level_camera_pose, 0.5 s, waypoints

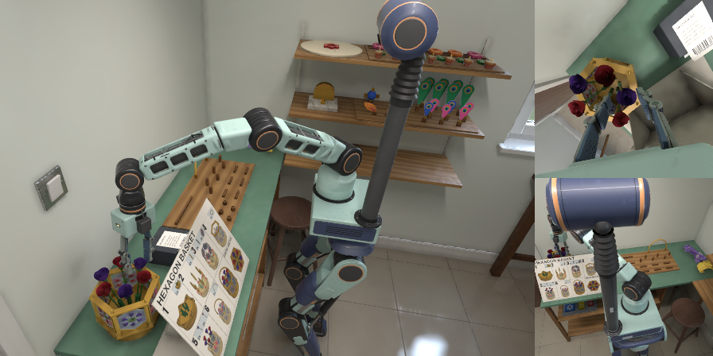R -327 766 694, -5 100 -8, 56 10 82, 56. Base. Camera 970, 3 55 83, 100 -6 0
R418692423495600492556510582056 B500500500

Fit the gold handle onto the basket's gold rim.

R420684450493600496562507578026
